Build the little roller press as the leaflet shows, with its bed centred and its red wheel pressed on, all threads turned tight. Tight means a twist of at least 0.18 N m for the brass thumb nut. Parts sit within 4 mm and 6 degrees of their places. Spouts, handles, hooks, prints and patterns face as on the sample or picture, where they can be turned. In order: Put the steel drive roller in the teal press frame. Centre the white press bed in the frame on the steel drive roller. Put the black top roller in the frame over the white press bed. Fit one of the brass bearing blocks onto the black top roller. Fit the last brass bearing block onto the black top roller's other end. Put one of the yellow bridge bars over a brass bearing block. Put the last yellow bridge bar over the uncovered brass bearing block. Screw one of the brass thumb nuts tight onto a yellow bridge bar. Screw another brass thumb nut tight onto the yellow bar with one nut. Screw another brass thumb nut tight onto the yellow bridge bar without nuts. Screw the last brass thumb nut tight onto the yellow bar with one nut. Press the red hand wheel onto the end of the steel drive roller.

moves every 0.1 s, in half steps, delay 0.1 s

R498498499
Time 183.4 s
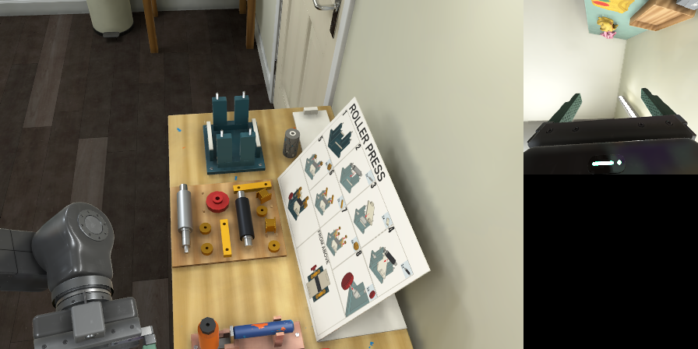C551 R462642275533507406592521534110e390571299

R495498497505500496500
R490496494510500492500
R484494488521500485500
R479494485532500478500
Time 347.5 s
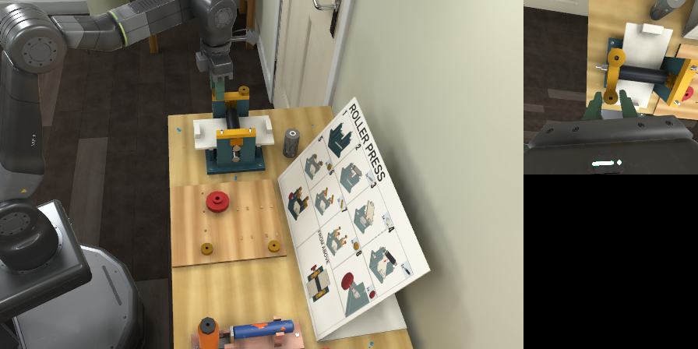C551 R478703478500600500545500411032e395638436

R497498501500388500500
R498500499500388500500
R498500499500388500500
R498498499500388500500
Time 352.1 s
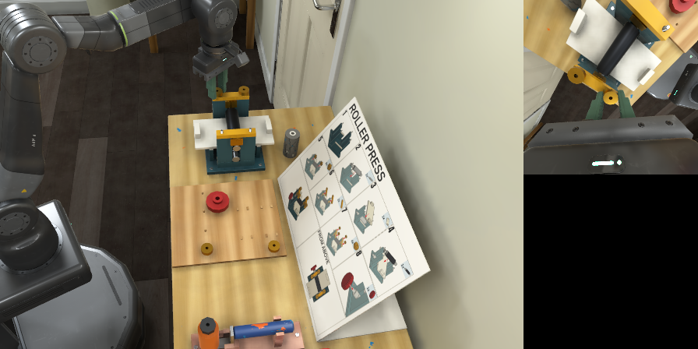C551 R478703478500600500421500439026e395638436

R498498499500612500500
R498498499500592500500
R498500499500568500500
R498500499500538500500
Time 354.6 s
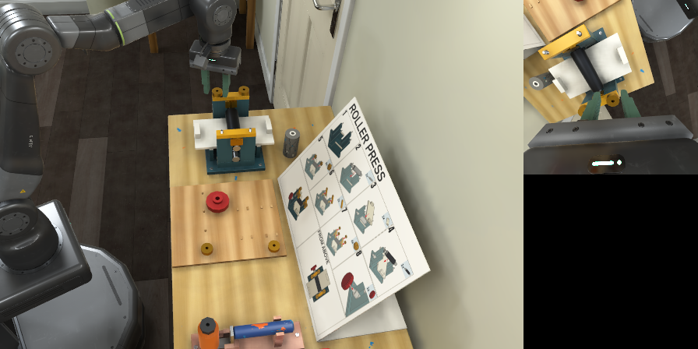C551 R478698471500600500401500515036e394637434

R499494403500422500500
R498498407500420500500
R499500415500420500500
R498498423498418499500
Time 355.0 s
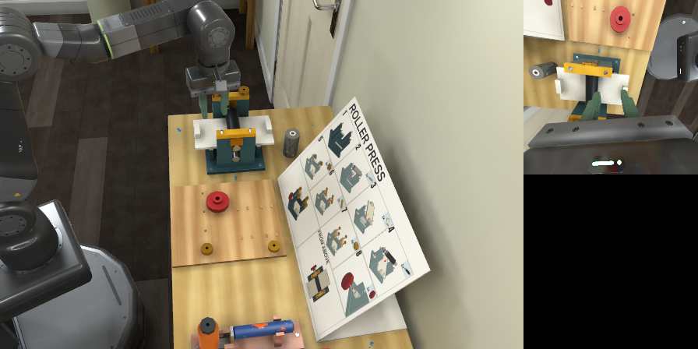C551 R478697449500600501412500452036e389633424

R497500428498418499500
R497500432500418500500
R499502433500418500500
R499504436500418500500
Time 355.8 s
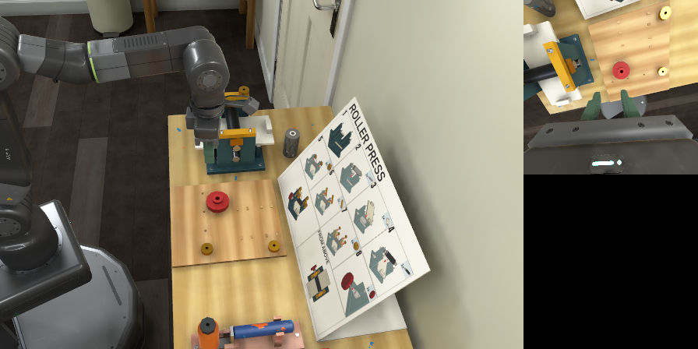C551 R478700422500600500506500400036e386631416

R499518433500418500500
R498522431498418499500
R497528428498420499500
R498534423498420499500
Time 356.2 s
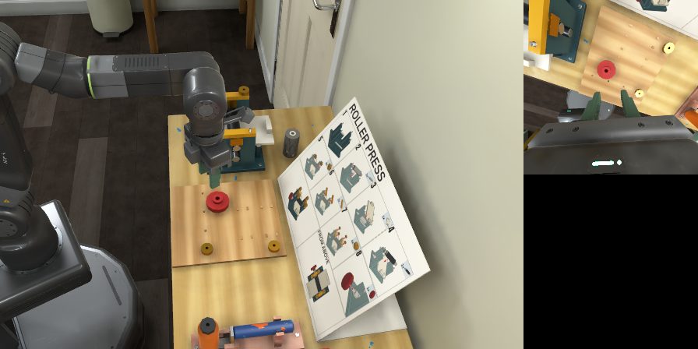C551 R478704407500600500562500422036e386631412

R498538419500420500500
R498542419500424500500
R498544423498434499500
R497542440498456499500
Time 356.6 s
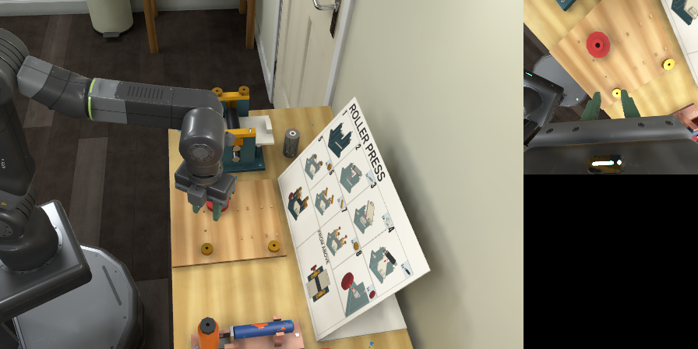C551 R478713390500600501594500467036e389632408

R496540460498476499500
R498532480498490499500
R497520493
R500508500500500500500
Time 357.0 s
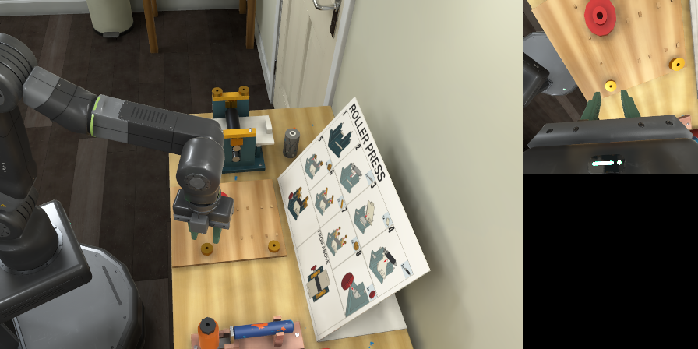C551 R477721382500600500599500483036e392633406

R499502502
hold
hold
hold
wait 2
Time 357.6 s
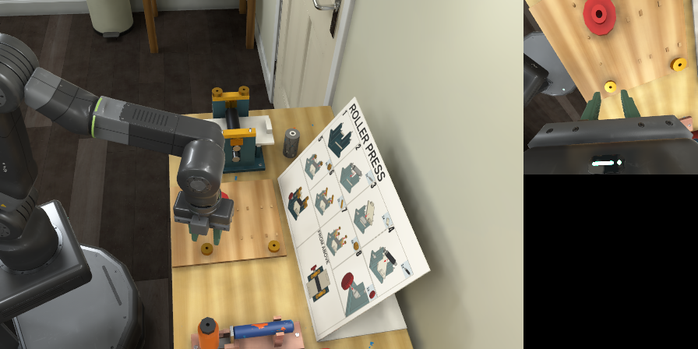C551 R477722382500600500599500483036e393633405

R498498503
hold
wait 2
R497510501
R497522501
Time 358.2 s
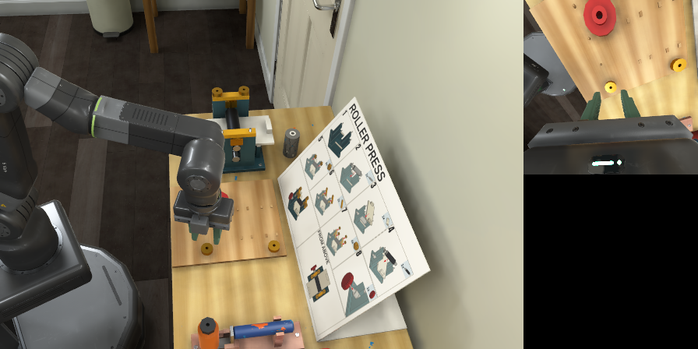C551 R477722383500600500599500483036e393633406

R499532502
R500536500
R498536499
R497530501
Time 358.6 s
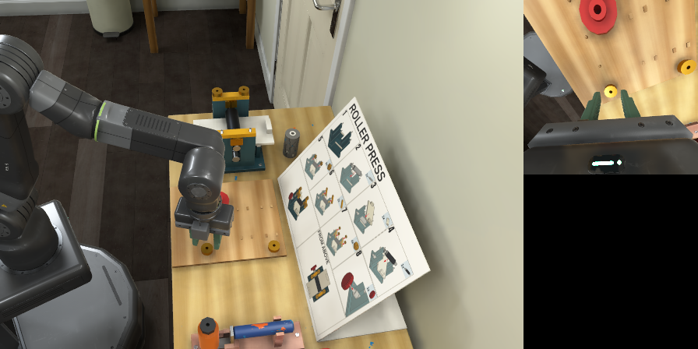C551 R478728383500600500599500483036e395634405

R499522502
R499514502
R497506501
hold
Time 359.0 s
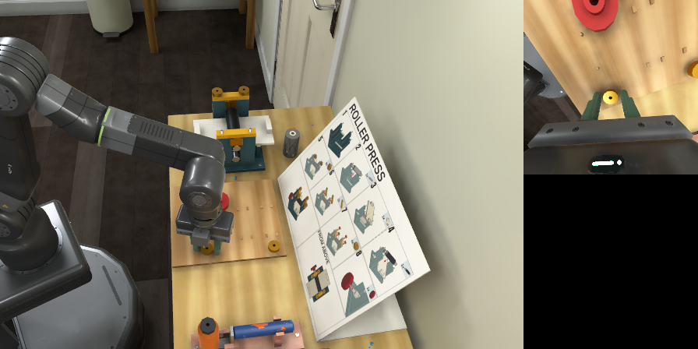C551 R478734383500600500599500483036e397635405

hold
hold
R499498502500500500464
hold
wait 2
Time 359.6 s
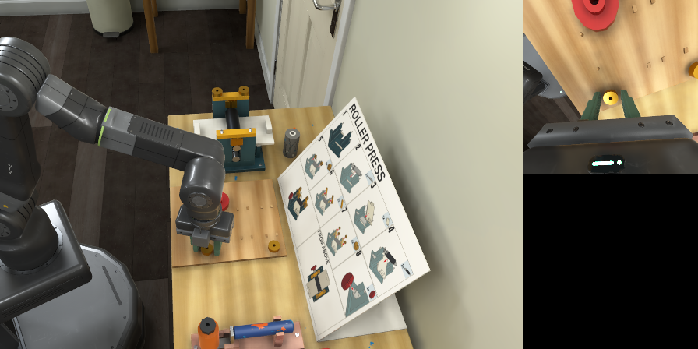C551 R477734383500600500599500483036e397635405

hold
hold
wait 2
R498482499
R499462502500498500500
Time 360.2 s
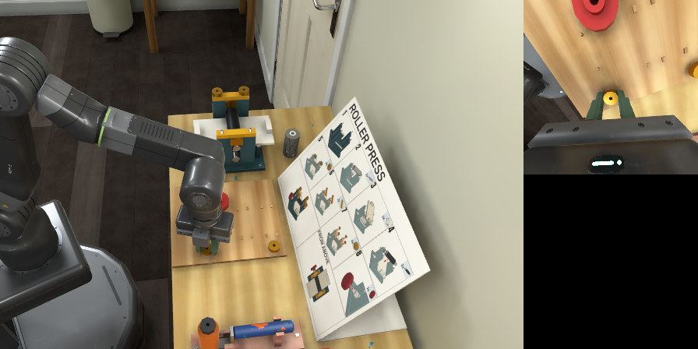C551 R477733383500600500599500483025e397635405

R503448518500490500500
R511442540500478500500
R520444566500458500500
R528450585500440500500
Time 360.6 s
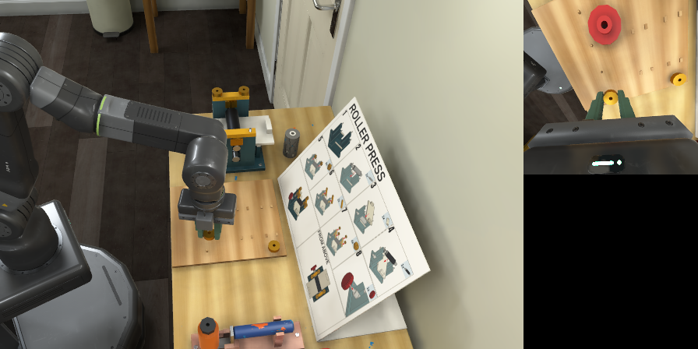C551 R480721390500600500600500501025e394634408

R529454591500426500500
R528456588500418500500
R524458583501416498500
R523462577503416499500
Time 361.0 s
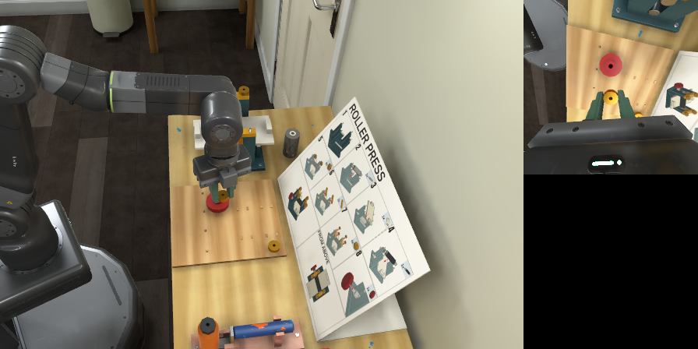C551 R486712409500600499583500556025e396634414

R522462575502414501500
R524462576500414500500
R525460581501416498500
R528458585502418501500
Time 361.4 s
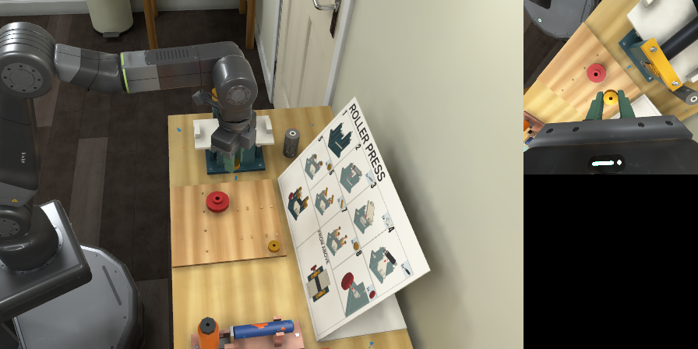C551 R491705424500600499541501591025e399636418

R528456585502426501500
R527462582501438498500
R520476571501456498500
R514494553500472500500
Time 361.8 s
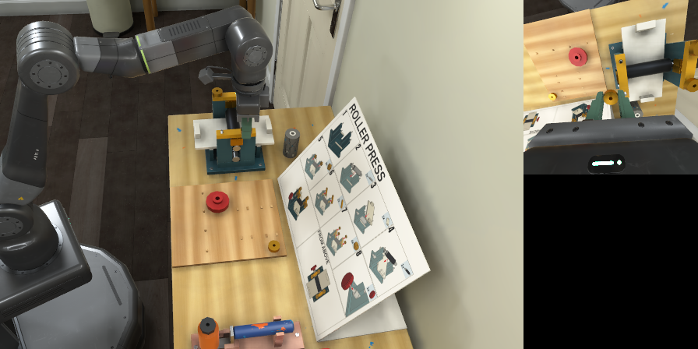C551 R497697442500600500490500600025e405640425

R508510529500486500500
R503516511
R499510502
hold
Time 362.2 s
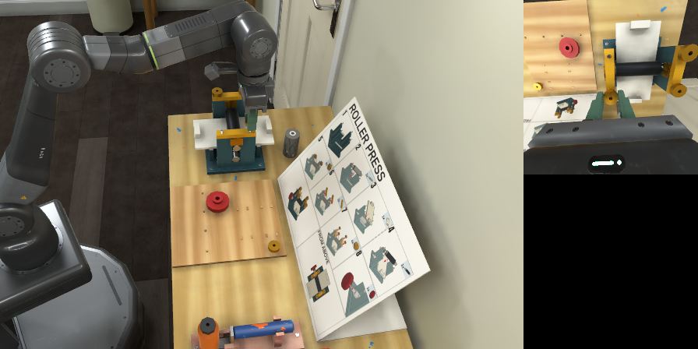C551 R499699447500600500481500598025e409642429

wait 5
R497498498
hold
R498498499
hold
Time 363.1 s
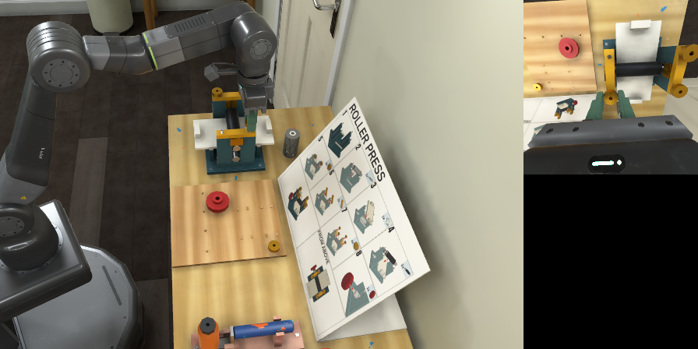C551 R499699447500600500482500598025e408642429

hold
R498502499
R498506499
R498510499
R498508499
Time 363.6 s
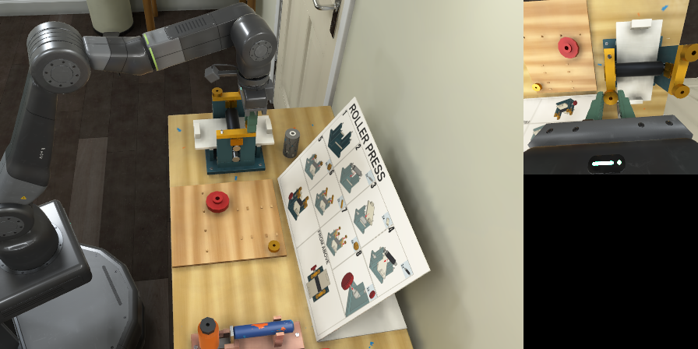C551 R499700447500600500482500598025e409642429

R497508501
R497506501
R498504499
hold
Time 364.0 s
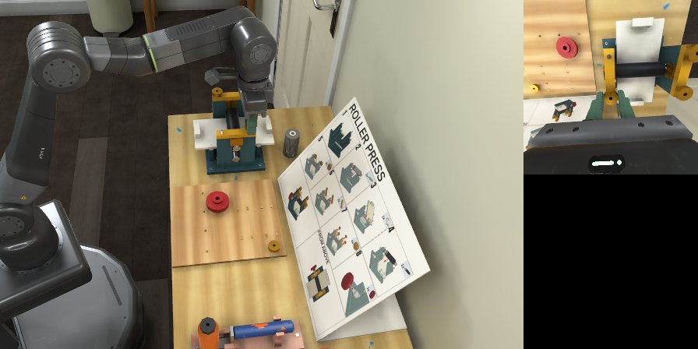C551 R499702447500600500482500598025e408642429

hold
R498500499500524500500
R498500499500552500500
R498500499500580500500
R500500500500600500500
